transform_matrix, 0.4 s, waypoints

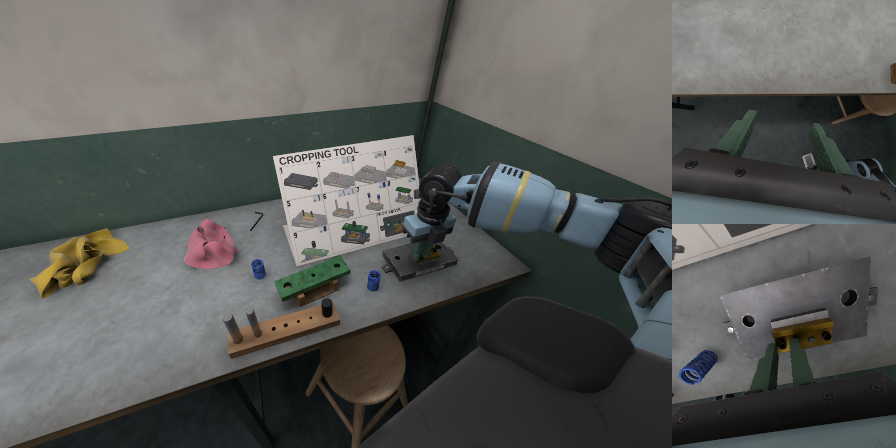R 461 -482 61, -1 0 -100, -22 -98 0, 16. L 461 330 146, 42 -20 -89, -44 -90 0, 68. Base. Head -32 39. Camera 176 -45 546, 66 -41 -63, -53 -85 0
right matrix: 0.975 -0.221 -0.006 0.461 -0.221 -0.975 0.001 -0.482 -0.006 0.001 -1.000 0.061; gripper: 0.016
left matrix: 0.795 -0.440 0.417 0.461 -0.390 -0.898 -0.203 0.330 0.464 -0.002 -0.886 0.146; gripper: 0.068
base: 0.000 0.000 0.000
head: -0.558 0.682

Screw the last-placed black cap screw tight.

right matrix: 0.993 0.117 -0.002 0.460 0.117 -0.993 0.005 -0.485 -0.002 -0.005 -1.000 0.066; gripper: 0.013
